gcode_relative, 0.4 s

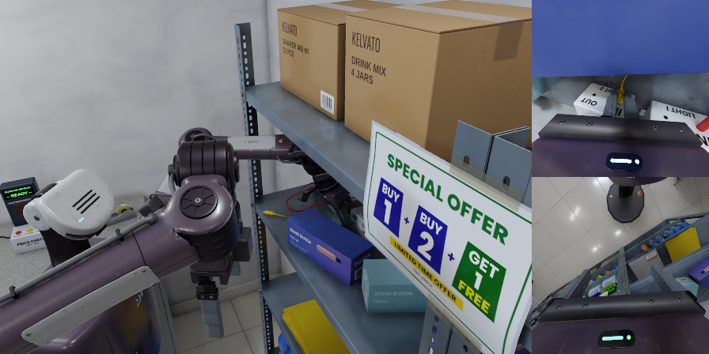R 362 -101 1575, 0 0 -100, 0 100 0, 110. L 565 496 1294, 41 -10 -91, -44 85 -29, 12. Base. Camera 505 -536 2012, -14 87 -48, 99 13 -6

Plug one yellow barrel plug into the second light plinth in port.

T1 G91 G1 X-1.2 Y-1.0 Z0.2
T2 G91 G1 X10.5 Y5.6 Z0.0 A0.0 B-0.2 C0.2 S0.5
M100 (base) -0.3 -0.1 0.0
